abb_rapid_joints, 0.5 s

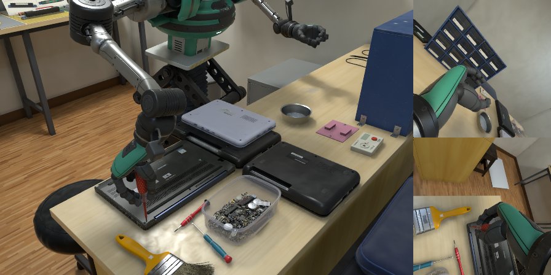R joints 25 91 -33 74 -101 93 -52, 322 -666 88, 12 20 -97, -80 -56 -21, 10, tips 16 33 124, 24 59 125, 6 57 125, -10 44 56, -22 42 50. L joints -66 59 32 138 41 22 95, 363 211 207, 37 -93 -2, -93 -36 -3, 42, tips 15 -18 124, 23 -75 126, 6 -75 125, -10 -40 66, -21 -39 60. Torso joints 227. Base. Camera 764 -1092 584, -47 72 -51, 84 54 -2
T_ROB_R: MoveAbsJ [24.5,90.6,-32.7,74.0,-101.3,93.3,-52.2], vmax, fine, tool0;
T_ROB_R: g_MoveTo 10.0;
T_ROB_R: Set_thumb [16.0,32.8,124.2];
T_ROB_R: Set_index [24.3,58.7,125.5];
T_ROB_R: Set_middle [6.4,57.0,124.8];
T_ROB_R: Set_ring [-10.0,43.7,56.0];
T_ROB_R: Set_little [-21.6,42.3,50.5];
T_ROB_L: MoveAbsJ [-66.4,58.6,31.5,137.7,41.1,22.2,94.8], vmax, fine, tool0;
T_ROB_L: g_MoveTo 41.8;
T_ROB_L: Set_thumb [14.5,-18.1,124.5];
T_ROB_L: Set_index [23.2,-74.8,125.6];
T_ROB_L: Set_middle [5.9,-74.9,125.4];
T_ROB_L: Set_ring [-10.2,-40.4,66.1];
T_ROB_L: Set_little [-21.4,-38.8,59.6];
Set_torso [227.3];
Set_base [0.0,0.0,0.0];

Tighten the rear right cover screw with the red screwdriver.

T_ROB_R: MoveAbsJ [24.4,90.9,-32.9,74.1,-100.9,93.2,-52.2], vmax, fine, tool0;
T_ROB_R: g_MoveTo 0.6;
T_ROB_R: Set_thumb [17.0,49.7,119.1];
T_ROB_R: Set_index [22.2,49.6,122.2];
T_ROB_R: Set_middle [6.3,52.6,122.9];
T_ROB_R: Set_ring [-9.9,43.6,55.7];
T_ROB_R: Set_little [-21.2,42.4,50.5];
T_ROB_L: MoveAbsJ [-66.4,58.5,31.6,137.7,41.1,22.2,94.8], vmax, fine, tool0;
T_ROB_L: g_MoveTo 42.0;
T_ROB_L: Set_thumb [14.6,-18.2,124.5];
T_ROB_L: Set_index [23.2,-74.9,125.5];
T_ROB_L: Set_middle [5.9,-75.0,125.4];
T_ROB_L: Set_ring [-10.2,-40.5,65.6];
T_ROB_L: Set_little [-21.1,-38.8,59.6];
